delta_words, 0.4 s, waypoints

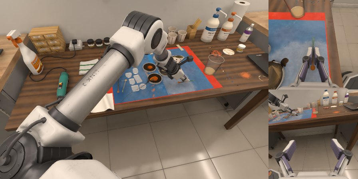R 585 561 180, -25 21 95, 97 12 23, 96. L 295 576 567, 70 70 13, 17 1 -98, 4. Camera 1387, 0 76 65, 100 0 0

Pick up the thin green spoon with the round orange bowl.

R right 0 tipaway 0 L left 161 near 46 cw 1 close 4
